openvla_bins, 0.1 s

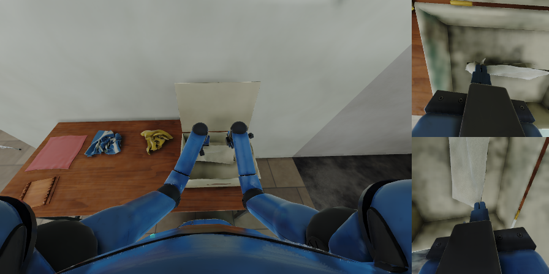R 159 51 868, 0 40 92, -24 -89 39, 1. L -29 56 864, -1 40 92, 99 10 -3, 2. Base. Camera 874, 0 -60 -80

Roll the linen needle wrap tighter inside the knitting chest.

128 128 134 128 130 133 1 128 128 134 128 126 124 2 128 128 128
